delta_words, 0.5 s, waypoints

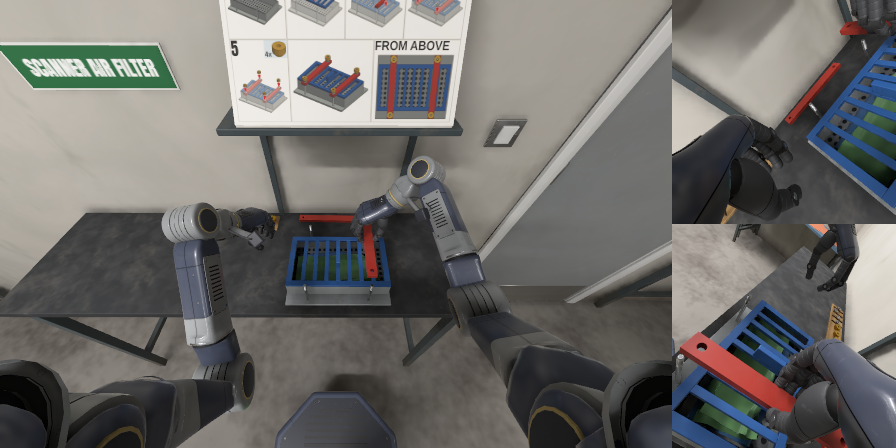R 92 538 417, -2 100 -6, -100 -2 -4, 21, tips 16 27 125, 21 63 125, 4 63 126, -12 63 121, -28 59 109. L -193 512 389, 3 100 6, -35 7 -93, 26, tips 15 -27 124, 21 -67 125, 4 -68 125, -12 -68 122, -27 -70 109. Base. Head 0 49. Camera 684, 0 75 66, 100 0 0

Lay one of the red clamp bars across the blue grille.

R right 5 down 20 near 18 cw 1 close 15t498517495i500493498m501494498r500498499l500500500 L right 0 open 1t500500500i500500500m500500500l500500500 B500500500
